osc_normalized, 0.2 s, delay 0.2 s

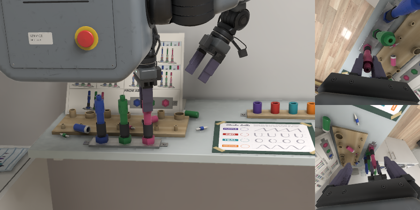R 466 -215 199, -29 54 -79, -88 -48 0, 94. L 363 -74 128, 0 0 -100, 91 41 0, 27. Base. Camera -1018 -364 621, 93 17 -33, 17 -98 -4

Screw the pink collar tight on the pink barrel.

[0.000, 0.000, 0.000, 0.000, 0.000, 0.000, -1.00, 0.000, 0.000, 0.000, 0.000, 0.000, -0.584, 0.59, 0.000, 0.000, 0.000]
